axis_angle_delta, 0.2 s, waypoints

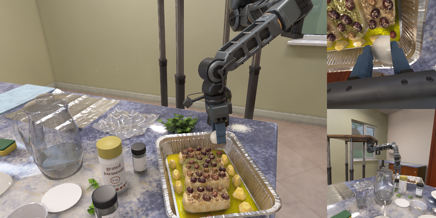R 807 -359 91, 13 10 -99, -98 16 -11, 37. Camera 1432 -698 528, -88 22 -43, 25 97 -4

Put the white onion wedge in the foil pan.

position: -0.4 0.3 -1.6; gripper: 3.5
